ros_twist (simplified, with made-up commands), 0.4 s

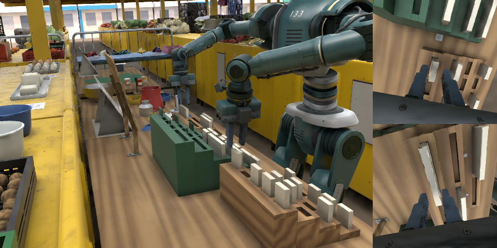R 368 -421 149, 0 17 -99, -100 0 0, 25. L 423 246 181, 0 -17 -99, -100 0 0, 26. Base. Camera 822 1102 516, -28 -92 -29, -95 30 -5

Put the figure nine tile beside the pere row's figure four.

right_twist: {linear: {x: 0.000, y: 0.000, z: 0.000}, angular: {x: 0.00, y: 0.00, z: 0.00}}
right_gripper: {position: 0.025}
left_twist: {linear: {x: 0.000, y: 0.004, z: -0.008}, angular: {x: 0.00, y: 0.00, z: 0.00}}
left_gripper: {position: 0.026}
cmd_vel: {linear: {x: 0.000, y: 0.000}, angular: {z: 0.000}}
